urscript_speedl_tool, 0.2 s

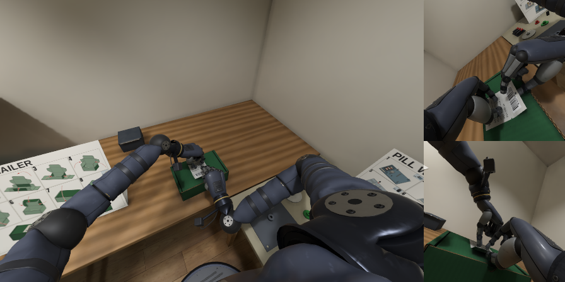R -38 556 369, -40 49 77, -8 -86 51, 13, tips 14 24 124, 16 61 126, 6 43 69, -10 42 59, -22 41 53. L -64 568 415, 9 99 5, -86 10 -50, 4, tips 16 -33 124, 16 -62 125, 6 -44 74, -10 -40 66, -21 -39 60. Base. Head -28 45. Camera 664, 0 71 71, 100 0 0

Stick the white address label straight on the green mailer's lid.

speedl(in_tool([-0.003, -0.019, -0.037, 0.00, 0.00, 0.00]), a=5) # right
rq_move(215) # right
set_thumb([0.000, 0.000, 0.000]) # right
set_index([0.000, 0.000, 0.000]) # right
set_middle([0.000, 0.008, 0.010]) # right
set_ring([0.000, -0.002, 0.005]) # right
set_little([0.000, -0.001, 0.008]) # right
speedl(in_tool([0.000, 0.000, 0.000, 0.00, 0.00, 0.00]), a=5) # left
rq_move(242) # left
set_thumb([0.000, 0.000, 0.000]) # left
set_index([0.000, 0.000, 0.000]) # left
set_middle([0.000, 0.000, 0.000]) # left
set_ring([0.000, 0.000, 0.000]) # left
set_little([0.000, 0.000, 0.000]) # left
set_base([0.000, 0.000, 0.00])
set_head([0.00, 0.00])
